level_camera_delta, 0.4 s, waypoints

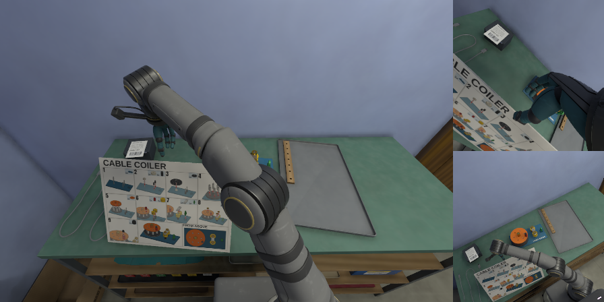R -181 376 421, -3 95 -32, 6 32 95, 45, tips 13 11 104, 18 68 105, 3 68 105. Base. Camera 674, 0 67 74, 100 0 0

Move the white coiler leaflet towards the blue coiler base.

R496543473497501499501t500500500i500499500m500500500 B500500500
